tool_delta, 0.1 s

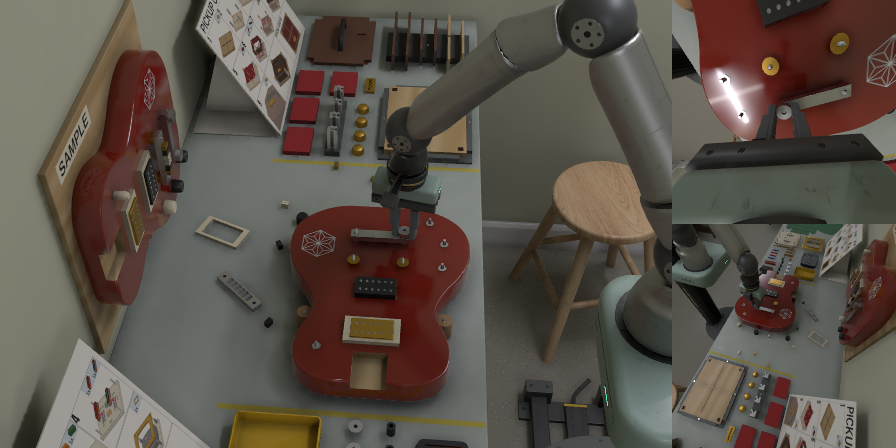R 100 1120 1111, 0 100 -1, -95 0 30, 20. Base. Camera 1207, -1 70 71, 100 2 0

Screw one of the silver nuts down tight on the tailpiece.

R500500500500500551480
